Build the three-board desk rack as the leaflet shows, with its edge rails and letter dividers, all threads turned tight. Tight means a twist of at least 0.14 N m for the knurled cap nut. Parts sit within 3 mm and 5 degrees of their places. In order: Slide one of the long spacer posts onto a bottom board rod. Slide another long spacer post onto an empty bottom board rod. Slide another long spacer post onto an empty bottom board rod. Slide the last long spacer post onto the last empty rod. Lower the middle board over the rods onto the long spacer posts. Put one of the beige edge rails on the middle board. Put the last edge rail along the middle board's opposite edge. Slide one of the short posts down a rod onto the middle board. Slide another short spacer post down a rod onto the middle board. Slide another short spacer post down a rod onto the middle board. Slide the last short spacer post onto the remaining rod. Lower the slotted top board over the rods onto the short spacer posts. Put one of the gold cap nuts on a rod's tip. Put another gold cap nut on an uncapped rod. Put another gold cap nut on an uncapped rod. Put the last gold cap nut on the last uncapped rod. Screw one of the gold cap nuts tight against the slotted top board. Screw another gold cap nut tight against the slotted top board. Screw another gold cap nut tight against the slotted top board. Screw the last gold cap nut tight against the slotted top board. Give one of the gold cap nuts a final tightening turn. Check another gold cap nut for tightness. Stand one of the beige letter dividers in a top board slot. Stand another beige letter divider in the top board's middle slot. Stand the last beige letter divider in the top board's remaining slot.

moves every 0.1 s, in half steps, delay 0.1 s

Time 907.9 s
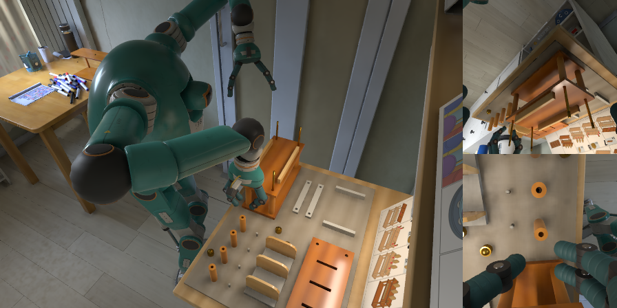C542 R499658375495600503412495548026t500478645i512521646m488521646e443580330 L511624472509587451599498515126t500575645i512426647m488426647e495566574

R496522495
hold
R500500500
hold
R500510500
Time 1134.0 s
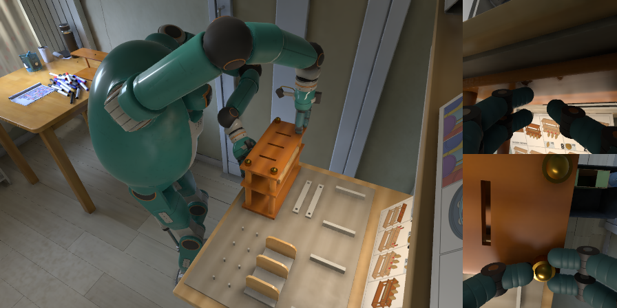C542 R545639434500600500534500594011t500486628i512515631m488513630e495551387 L516676417544561434583500555012t500515645i512486647m488486647e513633526

R502500499500494500500t500501500i500499500m500499500
R502500499500480500500t500499500i500501500m500501500 Li500497501
R502500499500442500500t500498500i500502500m500502500
R502500499500406500500t500497500i500504500m500504500
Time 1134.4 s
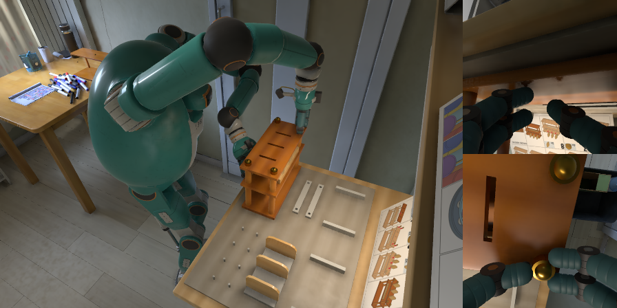C542 R546639434500600500515500599013t500485629i512516631m488514631e495553385 L516676417544561434583500555012t500515645i512486647m488486647e513633526

R502500499499386498500t500496500i500505500m500505500 Li500497501
R502500499499382498500i500504500e507522484
R501502502497382499500t500497500i500502500m500503500
R501500504499382498500i500500499
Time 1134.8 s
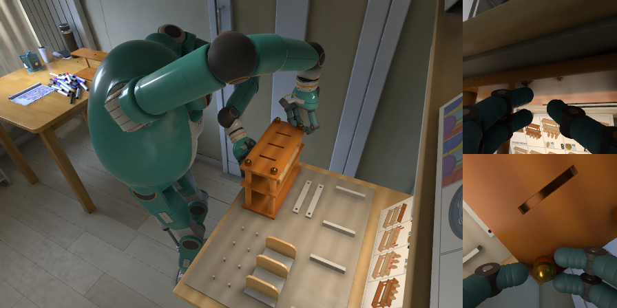C542 R546638434500600500436500577021t500481629i512520631m488519631e497557381 L516676417544561434583500555012t500515645i512486647m488486647e512633526

R501504502498382501500
R502500499499382498500t500499501
R501500502499384498500
R499500503499382498500e505516492
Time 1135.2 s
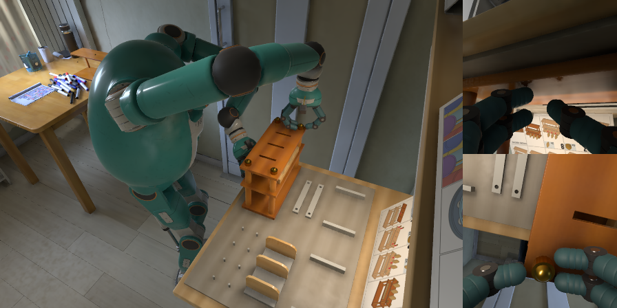C542 R546639434500600500400500501023t500480630i512520630m488519631e498563378 L516676417544561434583500555012t500515645i512486646m488486647e512633526

R499502503499382498500
R499500503499384498500
R500500500499382498500
R498500501497382499500e504516494
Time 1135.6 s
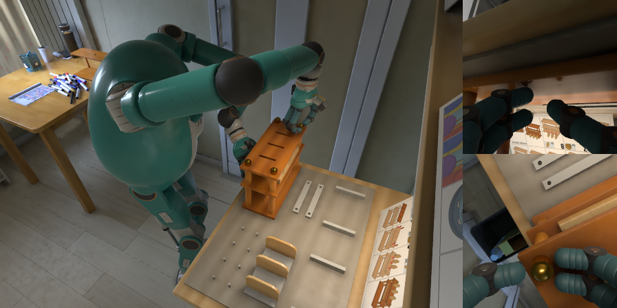C542 R546638435500600500435500424023t500480630i512520630m488519631e500567376 L516676417544561434583500555012t500515645i512486646m488486647e513633526

R498502501497382499500
R498500501499384498500
R497502499500384500500e502516493
R499500498499384498500
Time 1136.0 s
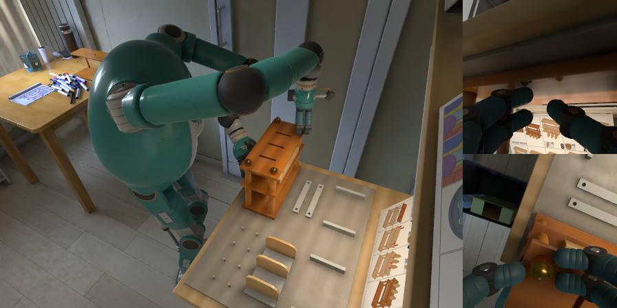C542 R545639435500600500516500401023t500480630i512520630m488519631e500571375 L516676417544561434583500555012t500515645i512486646m488486647e513633526

R499500498499384498500
R497502499500382500500
R499500498500382500500e502512495
R501500497499382498500
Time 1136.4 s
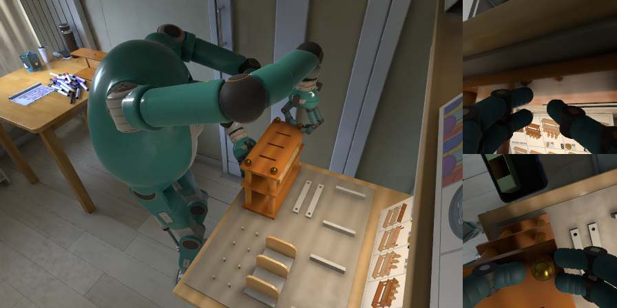C542 R545639435500600500586500448023t500480630i512520630m488519631e501574374 L516676417544561434583500555012t500515645i512486646m488486647e512633526

R501500497499384498500 Li500497502
R501502497499382498500
R501500497499384498500
R501502497497390499500e501508497
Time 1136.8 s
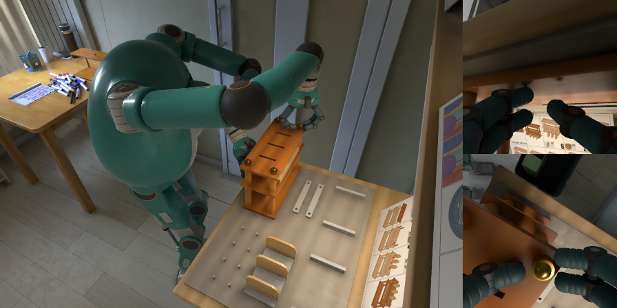C542 R545639434500600500595500532023t500480630i512520630m488519631e501578372 L516676417544561434583500555012t500515645i512486647m488486647e512633526

R499500498497432499500
R500500500500474500500
hold
hold
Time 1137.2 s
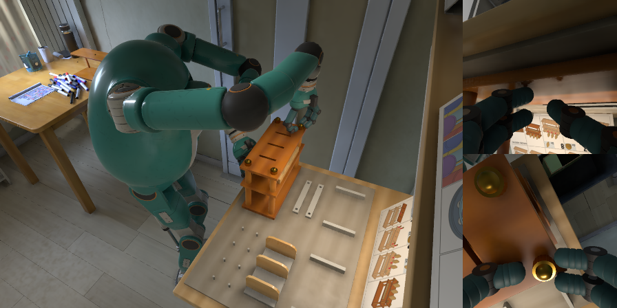C542 R545638434500600500581500559023t500480630i512520630m488519631e502578372 L516676417544561434583500555012t500515645i512486647m488486647e513633526

Rt500504500i500496500m500496500
R502502499500504500500t500505500i500495500m500495500
R502502499500508500500t500505500m500495500
R500502500500510500500t500504500i500495500m500496500
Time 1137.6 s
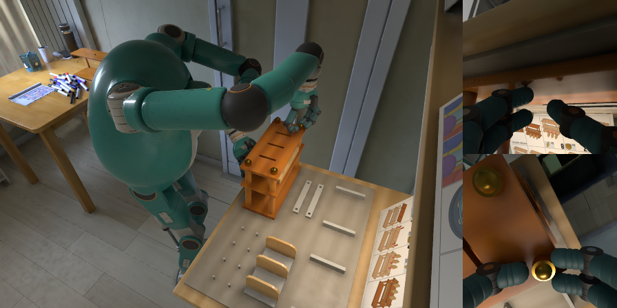C542 R545639434500600500583500556015t500484630i512516630m488515631e502578372 L516676417544561434583500555012t500515645i512486647m488486647e513633526

R500500500500514500500t500499499i500499500m500499499
R499500498500526500500t500502497i500497498m500497498
R500500500501562502500t500505496i500495497m500495497
R500500500501596502500t500502498i500498498m500498498
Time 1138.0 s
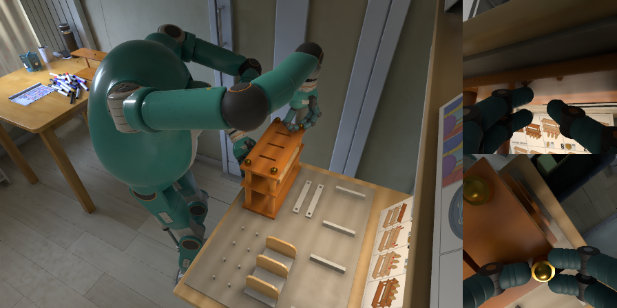C542 R545639434500600500594500535011t500486628i512514630m488513630e502578373 L516676417544561434583500555012t500515645i512486647m488486647e513633526

R500500500501612502500t500501499i500497498m500498499e497482503
R500500500501614502500t500502499m500497499
R500500500501616502500t500503498i500496498 Li500496501
R500498500500616500500t500504498m500496498
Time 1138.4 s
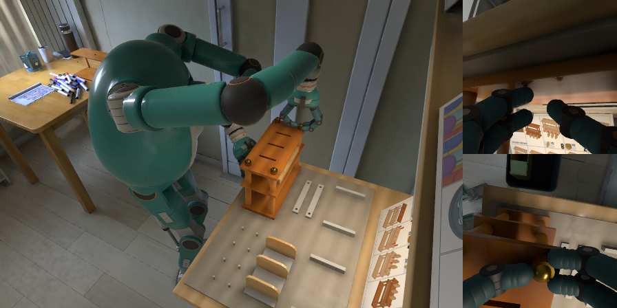C542 R545639435500600500588500453011t500486628i512514630m488513630e501575374 L516676417544561434583500555012t500515645i512486647m488486647e513633526

R500500500500616500500t500505498i500495498e496480506
R500500500503614501500m500496498 Li500497501
R502498499503616501500t500506498i500493497m500494498
R502498499501616502500
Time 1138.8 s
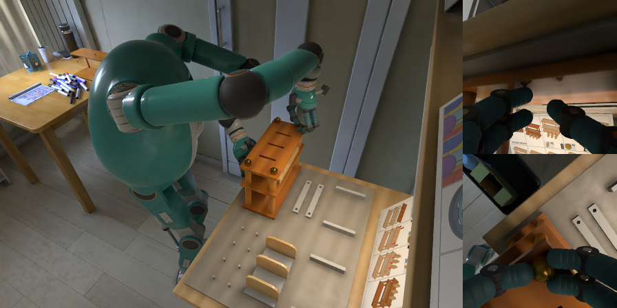C542 R545639435500600500523500403010t500486628i512514630m488512630e501572375 L516676417544561434583500555012t500515645i512485646m488486647e513633526

R503500501501614502500e495480510
R503500501501614502500t500505498i500495498m500495498
R502500499501616502500m500496498
R504500499501618502500t500504498i500496498
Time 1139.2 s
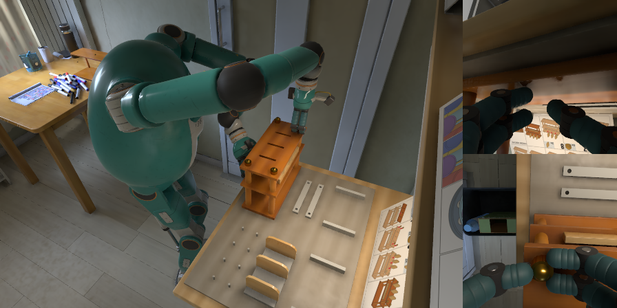C542 R546639435500600500442500419010t500486628i512513631m488512630e500568377 L516676417544561434583500555012t500515645i512485646m488486647e512633526

R504500499500616500500t500503499m500497498e495478508
R504500499500616500500i500497498 Li500498501
R503500497501616502500
R503500497503616501500t500502499
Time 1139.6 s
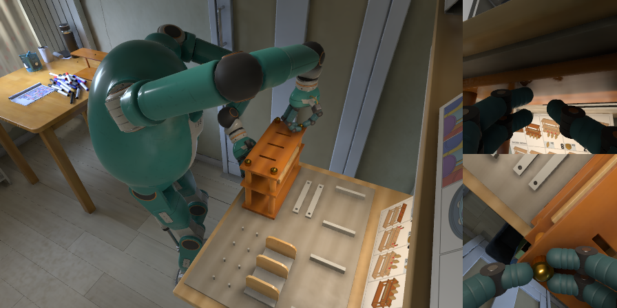C542 R546639435500600500400500491010t500486629i512513631m488513630e499564378 L516676417544561434583500555012t500515645i512486646m488486647e513633526

R501500497500616500500t500501500i500498499m500498499e492474512
R501500497501616502500t500502499m500496498
R502500499501616502500m500494498 Li500497502
R503500501503616501500t500503499m500493497
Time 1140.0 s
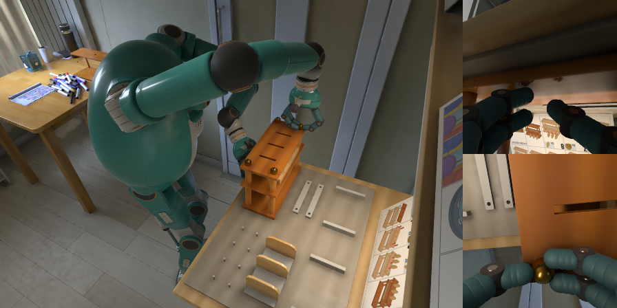C542 R546639434499600500427500568010t500486629i512511630m488516631e497559381 L516676417544561434583500555012t500515645i512486646m488486647e513633526

R503498501502616499500e490472519
R502500499501616502500
R502498499501616502500m500494497
R504500499501610502500i500502501m500494497
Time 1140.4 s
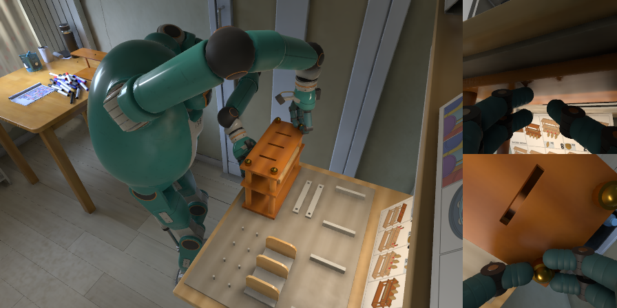C542 R545639434500600500503500600010t500486629i512511630m488515631e495554384 L516676417544561434583500555012t500515645i512486647m488486647e512633526

R502500499500570500500t500502499m500494497
R504500499500526500500m500495497
Ri500502501
hold
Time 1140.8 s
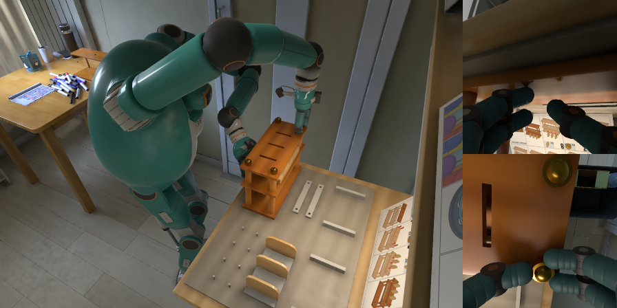C542 R545639434500600500534500594010t500486629i512511630m488515631e495552386 L516676417544561434583500555012t500515645i512487647m488486647e512633526

Rt500501499m500496498 Li500496502
R504502499500498500500i500501500m500498499
R504502499500494500500t500499500m500501500
R504500499500484500500t500498500i500502500m500502500 Li500495501
R503500497500470500500t500496500i500504500m500504500
R506500498499436498500t500495500i500505500m500505500
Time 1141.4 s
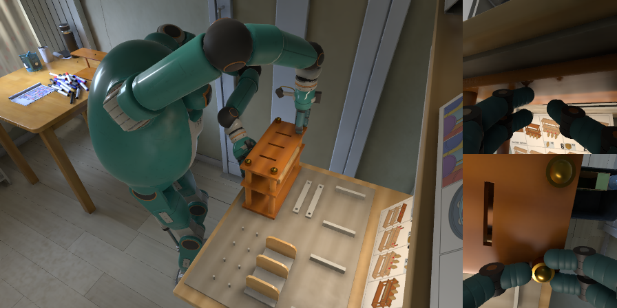C542 R545639434500600500527500596013t500484629i512512630m488516631e495553385 L516676417544561434583500555012t500515645i512487647m488486647e512633526

R506502498499404498500i500507500
R504502499499388498500i500507501m500501500
R502502499500386500500i500504501e508520486
R501500502497386499500t500499501i500501501
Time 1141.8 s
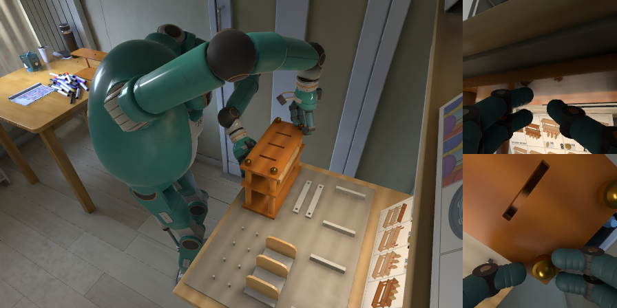C542 R546639434500600500459500591023t500480629i512519630m488520631e497557382 L516676417544561434583500555012t500515645i512486646m488486647e512633526

R501500504497386499500m500500499 Li500495502
R501500502499388498500
R502500499499386498500
R501500502499384498500
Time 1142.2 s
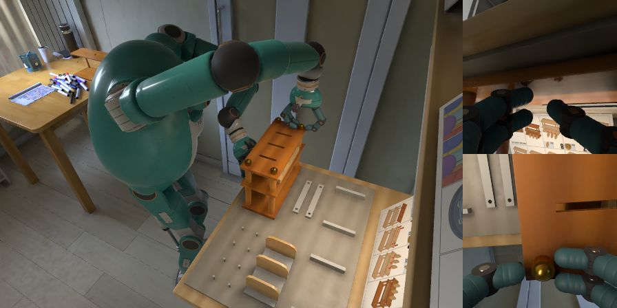C542 R546639434500600500405500530024t500479630i512520631m488520630e498562379 L516676417544561434583500555012t500515645i512486646m488486647e513633526

R499502503497386499500
R499502503497386499500e506516493
R501500502500394500500
R500500500500434500500 Li500496503
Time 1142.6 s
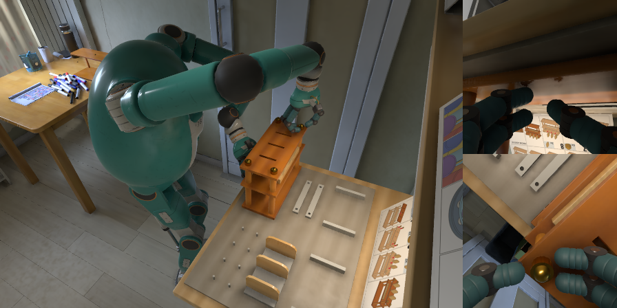C542 R546639435500600500414500449024t500479630i512520631m488520630e500566377 L516676417544561434583500555012t500515645i512486646m488486647e513633526

R500500500500476500500
R500500500500496500500
Li500495502
Rt500504500i500496500m500496500
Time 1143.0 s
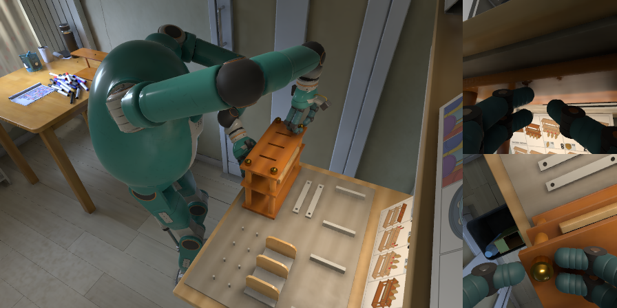C542 R546639435500600500426500433024t500479630i512520631m488520630e500567377 L516676417544561434583500555012t500515645i512487647m488486647e513633526

R499502503t500505500i500495500m500490500
R496502506500502500500t500505500i500495500m500495500 Li500494502
R498502505500504500500t500504500i500495500m500495500
R501500502500504500500t500503500i500498500m500497500
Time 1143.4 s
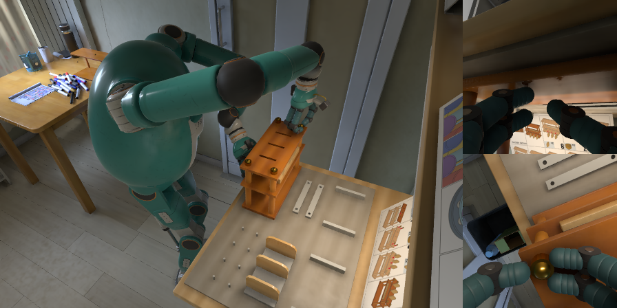C542 R546639435500600500424500434013t500484630i512515631m488513630e500567377 L516676417544561434583500555012t500515645i512487647m488486647e513633526

R501500502500508500500t500503500i500500499 Li500494501
R501500502500518500500t500501498i500496498m500498499
R503500501500544500500t500507494i500491495m500494496
R503500501501572502500t500508493i500489494m500493495 Li500494502
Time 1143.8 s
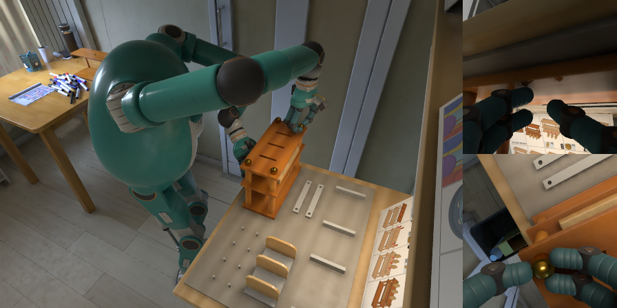C542 R546639435500600500414500448010t500486629i512515631m488511630e500566378 L516676417544561434583500555012t500515645i512486646m488486647e513633526

R503500503503586501500t500509494m500493496e495482510
R503500503502590499500t500509494i500489494m500492495
R504498500500590500500t500510493i500488494m500491495
R504498500501590502500t500510494
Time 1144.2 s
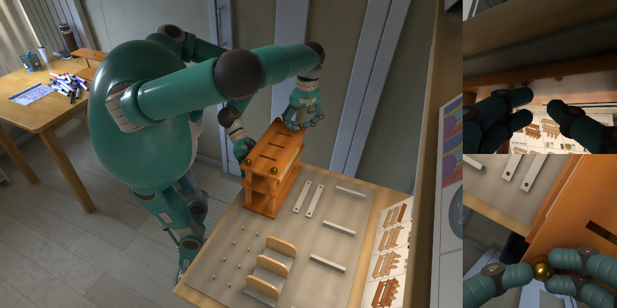C542 R546639435500600499400500509009t500486628i512514630m488511630e499563380 L516676417544561434583500555012t500515645i512486646m488486647e513633526

R504498500502592499500
R504498500502586499500i500489494
R504498500502556499500
Li500494503
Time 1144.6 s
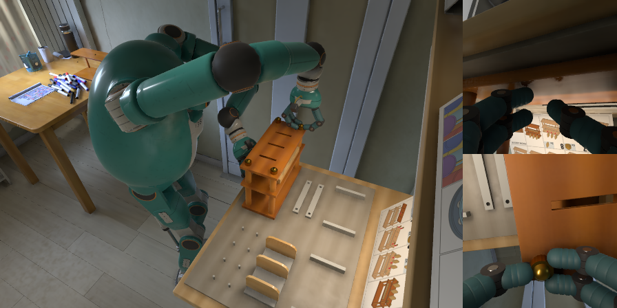C542 R546639435500600500420500560009t500486629i512514631m488511630e498560381 L516676417544561434583500555012t500515645i512486646m488486647e513633526

Rt500509494m500492495
hold
Rt500507496i500492496m500494497
Rt500502499i500497499m500498499
Rt500499500i500501500m500501500
Rt500498500i500502500m500502500
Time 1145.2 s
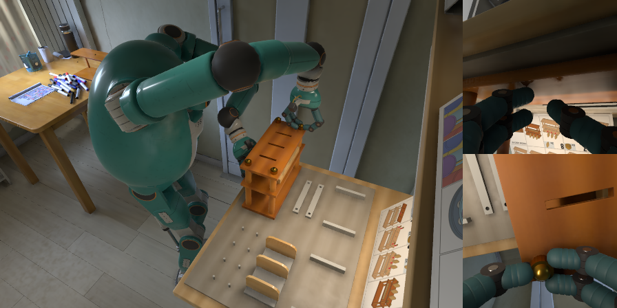C542 R546639434500600500421500561010t500486629i512514631m488512630e498560381 L516676417544561434583500555012t500515645i512487647m488486647e513633526

Rt500496500i500504500m500503500 Li500493503
Rt500495500i500505500m500504500
Ri500506500m500507500
Rm500505501 Li500493502
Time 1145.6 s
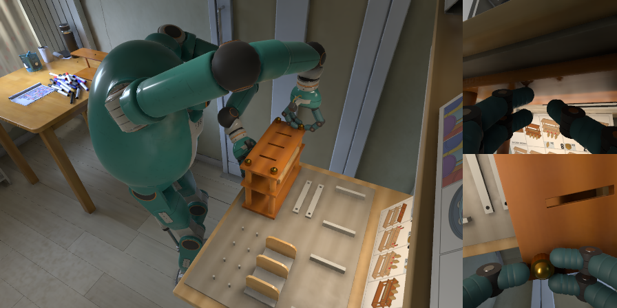C542 R547639435500600500421500562018t500481629i512518631m488515630e498560381 L516676417544561434583500555012t500515645i512486647m488486647e513633526

Rt500499501i500501500 Li500493502
Rt500499501m500501500
hold
hold
R499500498500498500500
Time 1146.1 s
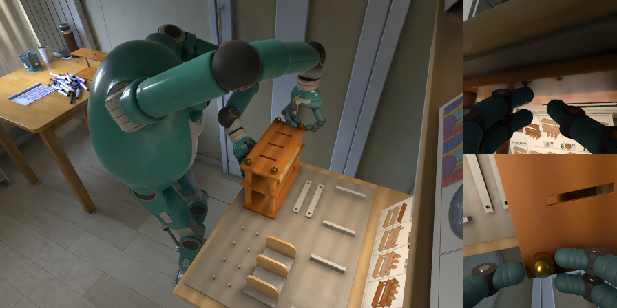C542 R547639435500600500421500562024t500479630i512520631m488519630e498560381 L516676417544561434583500555012t500515645i512486647m488486647e513633526

R499500498500490500500
R499500498500474500500 Li500493502
R500500500500438500500e501506497
R500500500499402498500
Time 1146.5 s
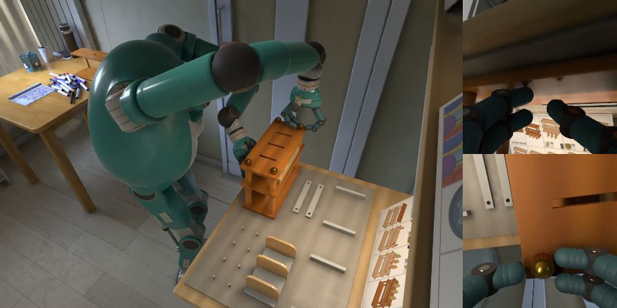C542 R547639435500600500409500542024t500479630i512520631m488519630e498561380 L516676417544561434583500555012t500515645i512486647m488486647e513633526

R500500500499386498500
R497502499497390499500
R500500500499430498500
R500500500500474500500
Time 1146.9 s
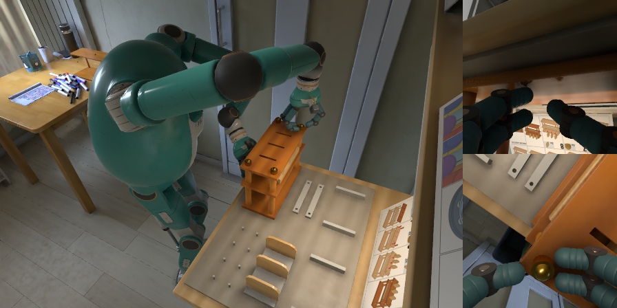C542 R547639435500600500404500472024t500479630i512520631m488519630e499565378 L516676417544561434583500555012t500515645i512486646m488486647e513633526

hold
hold
R501502504500502500500t500505500i500496500m500496500
R500502506i500495500m500495500
